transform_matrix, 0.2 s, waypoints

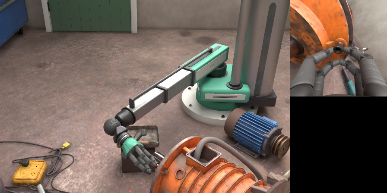R 392 911 268, -70 65 -30, 33 66 67, 18, tips 18 -16 146, 18 18 146, -18 6 144, -18 -4 143. Camera 349 1907 1184, 6 -86 -51, -100 -6 -1
matrix: -0.637 0.332 -0.696 0.392 -0.367 0.663 0.652 0.911 0.677 0.671 -0.301 0.268; gripper: 0.018; thumb: 0.018 -0.016 0.146; index: 0.018 0.018 0.146; middle: -0.018 0.006 0.144; ring: -0.018 -0.004 0.143

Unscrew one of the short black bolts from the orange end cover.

matrix: -0.702 0.138 -0.699 0.393 -0.555 0.510 0.658 0.913 0.447 0.849 -0.281 0.274; gripper: 0.002; thumb: 0.018 0.006 0.135; index: 0.018 -0.015 0.128; middle: -0.018 -0.020 0.128; ring: -0.018 0.021 0.127
